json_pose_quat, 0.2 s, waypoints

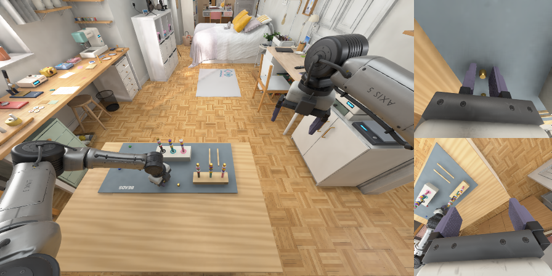R 624 -13 431, 0 0 -100, 0 -100 0, 94. L 370 393 24, 0 0 -100, 99 11 0, 28. Base. Camera 227 41 704, 56 35 -75, 53 -85 0
{"right": {"position": [0.624, -0.013, 0.431], "rotation": [0.000, -1.000, 0.000, 0.000], "gripper": 0.094}, "left": {"position": [0.370, 0.393, 0.024], "rotation": [0.001, -0.667, -0.745, 0.001], "gripper": 0.028}, "base": [0.000, 0.000, 0.000]}

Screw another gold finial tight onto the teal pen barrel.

{"left": {"gripper": 0.000}}
